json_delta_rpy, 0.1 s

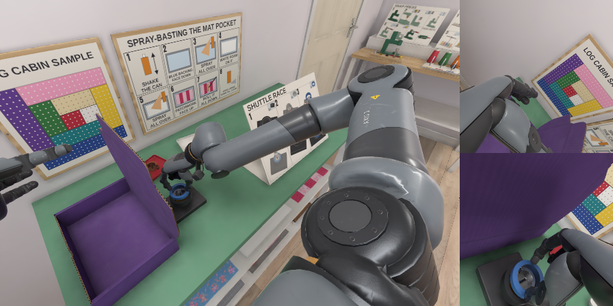R 527 -238 88, 1 3 -100, 85 53 3, 22, tips 13 21 123, 26 74 125, 6 45 63, -13 42 57. L 531 -5 349, 53 -78 -32, -65 -62 43, 96, tips 17 13 122, 29 -106 123, 6 -107 125, -18 -107 121. Base. Camera 111 -58 603, 54 -52 -66, -69 -72 0

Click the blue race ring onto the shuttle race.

{"right": {"position": {"x": -0.7, "y": -0.1, "z": -1.3}, "grip": 0.07}}
